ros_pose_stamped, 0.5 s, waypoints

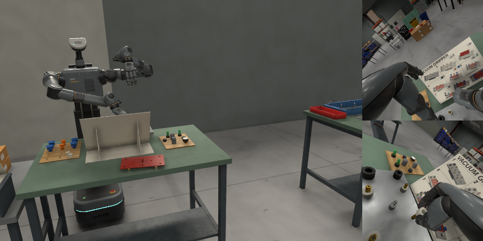R 472 240 121, 0 1 -100, 82 57 1, 15, tips 16 30 123, 25 60 124, 6 62 124, -14 42 57. L 476 299 426, 0 0 -100, -100 0 0, 96, tips 17 13 122, 29 -106 123, 6 -107 125, -18 -107 121. Base. Camera 2308 21 692, -90 32 -29, 34 94 -4
right_pose: {position: {x: 0.4717, y: 0.2403, z: 0.1208}, orientation: {x: -0.465, y: -0.885, z: -0.006, w: 0.002}}
right_gripper: {position: 0.0148}
right_thumb: {thumb_x: 0.0165, thumb_y: 0.0298, thumb_z: 0.1234}
right_index: {index_x: 0.0247, index_y: 0.0601, index_z: 0.1245}
right_middle: {middle_x: 0.0056, middle_y: 0.0623, middle_z: 0.1243}
right_ring: {ring_x: -0.0135, ring_y: 0.0424, ring_z: 0.0566}
left_pose: {position: {x: 0.4756, y: 0.2988, z: 0.4261}, orientation: {x: 0.707, y: -0.707, z: 0.000, w: 0.000}}
left_gripper: {position: 0.0960}
left_thumb: {thumb_x: 0.0168, thumb_y: 0.0126, thumb_z: 0.1220}
left_index: {index_x: 0.0291, index_y: -0.1060, index_z: 0.1235}
left_middle: {middle_x: 0.0056, middle_y: -0.1069, middle_z: 0.1246}
left_ring: {ring_x: -0.0180, ring_y: -0.1070, ring_z: 0.1210}
base: {forward: 0.0000, left: 0.0000, turn_left: 0.000}

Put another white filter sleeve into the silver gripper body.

right_pose: {position: {x: 0.4719, y: 0.2410, z: 0.1078}, orientation: {x: -0.465, y: -0.885, z: -0.006, w: 0.002}}
right_gripper: {position: 0.0003}
right_thumb: {thumb_x: 0.0178, thumb_y: 0.0416, thumb_z: 0.1205}
right_index: {index_x: 0.0247, index_y: 0.0542, index_z: 0.1226}
right_middle: {middle_x: 0.0056, middle_y: 0.0566, middle_z: 0.1222}
right_ring: {ring_x: -0.0134, ring_y: 0.0424, ring_z: 0.0565}
